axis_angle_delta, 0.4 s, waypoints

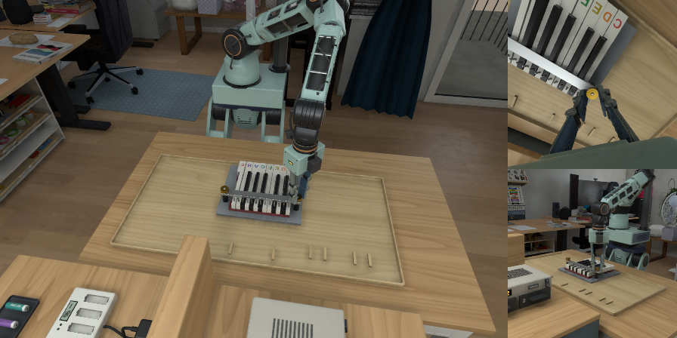R 500 248 84, -1 0 -100, -72 69 1, 25. Base. Camera 1160 209 779, -73 -10 -68, -15 99 0

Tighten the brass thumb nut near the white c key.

position: 0.0 0.1 0.1; rotation: -0.01 0.00 -1.00 49.3; gripper: 0.0
base: 0.0 0.0 0.0
